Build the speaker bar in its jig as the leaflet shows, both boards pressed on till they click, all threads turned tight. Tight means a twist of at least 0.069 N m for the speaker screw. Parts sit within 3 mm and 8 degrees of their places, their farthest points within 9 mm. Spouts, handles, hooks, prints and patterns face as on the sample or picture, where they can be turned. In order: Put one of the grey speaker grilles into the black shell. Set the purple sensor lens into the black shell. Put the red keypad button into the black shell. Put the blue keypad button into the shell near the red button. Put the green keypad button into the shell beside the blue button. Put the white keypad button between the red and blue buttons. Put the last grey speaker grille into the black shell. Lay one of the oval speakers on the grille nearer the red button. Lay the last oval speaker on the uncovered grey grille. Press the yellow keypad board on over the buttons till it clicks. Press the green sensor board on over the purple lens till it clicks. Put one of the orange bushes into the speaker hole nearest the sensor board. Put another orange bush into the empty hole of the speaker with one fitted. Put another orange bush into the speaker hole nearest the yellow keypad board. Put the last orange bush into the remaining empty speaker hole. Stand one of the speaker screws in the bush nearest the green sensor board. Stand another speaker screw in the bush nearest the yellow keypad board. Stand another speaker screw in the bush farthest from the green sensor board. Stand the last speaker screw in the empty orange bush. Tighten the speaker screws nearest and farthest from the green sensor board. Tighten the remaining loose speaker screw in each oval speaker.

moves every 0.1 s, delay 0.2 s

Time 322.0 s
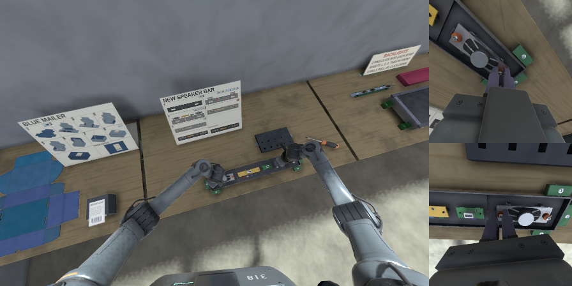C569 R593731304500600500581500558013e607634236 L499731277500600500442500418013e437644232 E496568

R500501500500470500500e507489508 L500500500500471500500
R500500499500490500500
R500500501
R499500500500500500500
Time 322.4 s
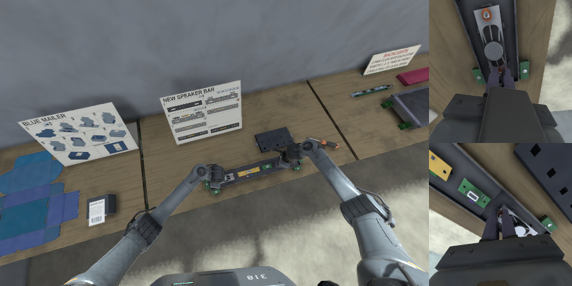C569 R593731304500600500538500593013e611628240 L499731277500600500492500400013e439648223 E496568

hold
hold
hold
R499500500500523500500 L500500500500519500500
R499500500500547500500 L500501500500539500500
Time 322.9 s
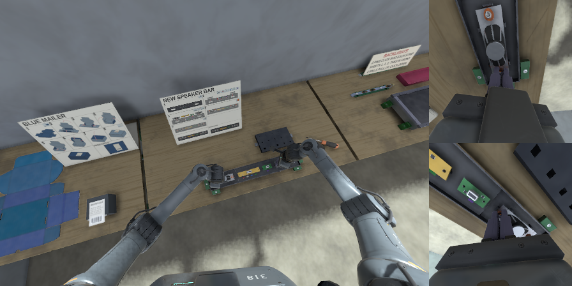C569 R593731304500600500536500593008e611628240 L499731277500600500493500400008e439648223 E496568

R499500500500555501500 L500501500500546500500
R499500501500555501500e488514490 L500501500500546500500
R499500501500556500500 L500501500500546500500
R499500500500556500500 L500501500500546500500
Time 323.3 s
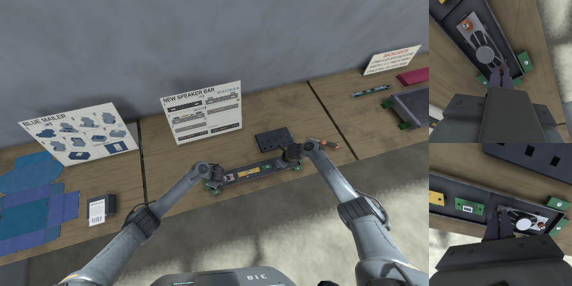C569 R593731304500600500580500561008e609631238 L499732277500600500449500414008e437645230 E496568

R499500500500555500500 L500501500500546500500
R499501500500556500500e482515489 L500501500500546501500
R499501501500556500500 L500501500500546501500
R499501500500556500500 L500501500500546500500
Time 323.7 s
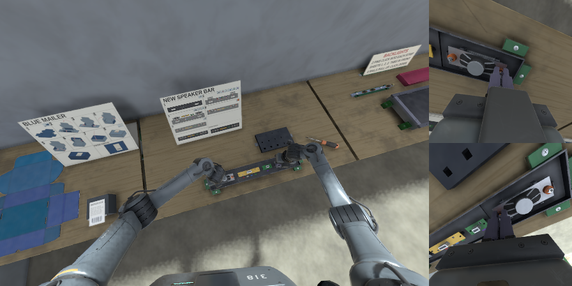C569 R593731304500600500598500482008e604636233 L499732277500600500406500467008e435640240 E496568

R499501500500556501500 L500501500500545500500
R499501500500556501500e475515488 L500501500500545500500e502489514
R499501500500556500500 L500501500500546500500
R499501500500556500500 L500501500500546500500
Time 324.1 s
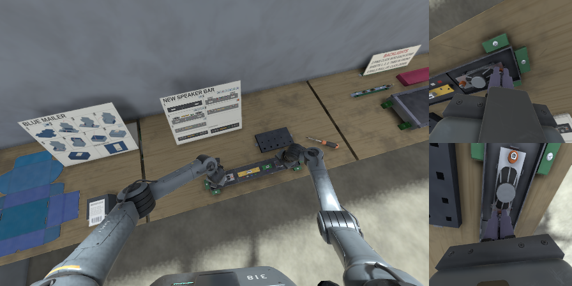C569 R593731305500600500552500415008e595642229 L499732277500600501406499535008e435634248 E496568

R499501500500556500500 L500501500500546500500
R499501500500556500500 L500501500500545501500
R499501500500556501500 L500501500500545501500
R500501500500556501500 L500501500500546500500
